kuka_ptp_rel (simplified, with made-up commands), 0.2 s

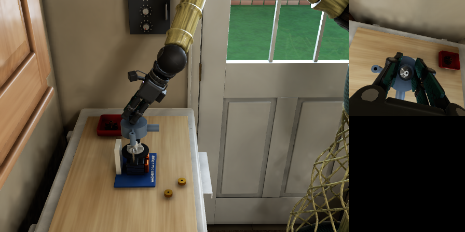R joints 121 28 36 99 -105 -49 -78, 891 -190 1108, 51 -24 -83, -44 -90 -1, 31. Torso joints 802. Base. Camera 1139 868 1738, -30 -81 -51, -94 35 0

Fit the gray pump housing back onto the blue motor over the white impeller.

PTP_REL {A1 -0.56, A2 0.95, A3 -0.99, A4 0.57, A5 -1.90, A6 0.92, A7 0.96}
GRIP(19.7)
